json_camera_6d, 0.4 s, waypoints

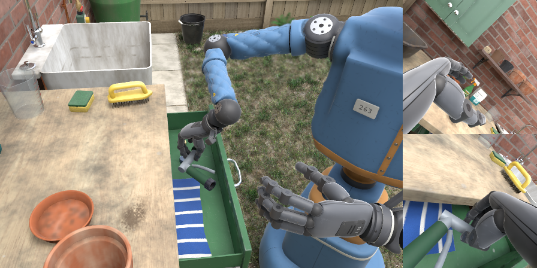R -34 66 1036, -3 78 62, -87 -33 37, 17, tips 17 28 123, 25 61 125, 6 61 124, -14 43 57. L 140 73 543, -62 -51 59, 77 -27 57, 78, tips 16 1 123, 28 -94 124, 6 -94 124, -17 -94 121. Camera 853, 2 -77 -64
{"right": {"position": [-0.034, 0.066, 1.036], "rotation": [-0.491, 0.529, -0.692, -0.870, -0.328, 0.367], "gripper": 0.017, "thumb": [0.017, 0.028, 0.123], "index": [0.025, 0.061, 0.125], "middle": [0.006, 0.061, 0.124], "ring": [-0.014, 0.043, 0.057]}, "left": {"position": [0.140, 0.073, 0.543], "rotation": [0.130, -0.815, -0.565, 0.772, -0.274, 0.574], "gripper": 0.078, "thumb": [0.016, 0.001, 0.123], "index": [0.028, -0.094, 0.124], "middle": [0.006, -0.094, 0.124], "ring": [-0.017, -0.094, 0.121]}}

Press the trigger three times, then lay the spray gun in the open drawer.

{"right": {"position": [-0.036, 0.132, 1.092], "rotation": [-0.491, 0.524, -0.696, -0.870, -0.335, 0.362], "gripper": 0.002, "thumb": [0.022, 0.066, 0.105], "index": [0.023, 0.039, 0.116], "middle": [0.006, 0.045, 0.116], "ring": [-0.013, 0.043, 0.057]}, "left": {"position": [0.140, 0.074, 0.543], "rotation": [0.130, -0.815, -0.565, 0.772, -0.274, 0.573], "gripper": 0.078, "thumb": [0.016, 0.001, 0.123], "index": [0.027, -0.094, 0.124], "middle": [0.006, -0.094, 0.124], "ring": [-0.017, -0.094, 0.121]}}
